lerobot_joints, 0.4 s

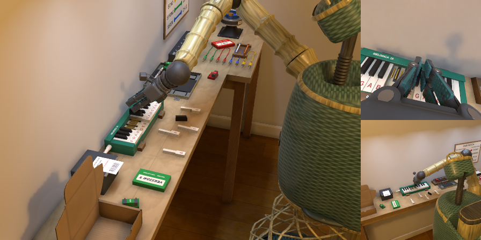R joints 125 27 63 119 63 70 101, 751 7 105, 73 -2 -68, -3 -100 0, 10. Torso joints 472. Camera 240 1367 973, 20 -82 -54, -97 -25 3
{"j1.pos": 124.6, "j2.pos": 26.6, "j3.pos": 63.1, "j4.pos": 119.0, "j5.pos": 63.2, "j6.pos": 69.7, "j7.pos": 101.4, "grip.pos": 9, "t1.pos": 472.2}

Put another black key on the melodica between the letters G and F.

{"j1.pos": 124.4, "j2.pos": 26.6, "j3.pos": 63.1, "j4.pos": 119.1, "j5.pos": 62.8, "j6.pos": 69.7, "j7.pos": 101.6, "grip.pos": 6, "t1.pos": 472.3}
